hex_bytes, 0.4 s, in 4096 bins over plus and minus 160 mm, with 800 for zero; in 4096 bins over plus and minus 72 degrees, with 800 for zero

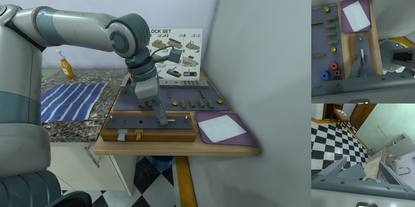R -73 -94 -270, -86 51 -4, -34 -52 78, 128. L 26 290 281, 32 95 0, 0 0 -100, 18. Base. Head 22 39. Camera 348, 0 63 78, 100 0 0

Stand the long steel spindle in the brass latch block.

7FF8048038008008000007C28027B18008DF7FFDC8800800800800800
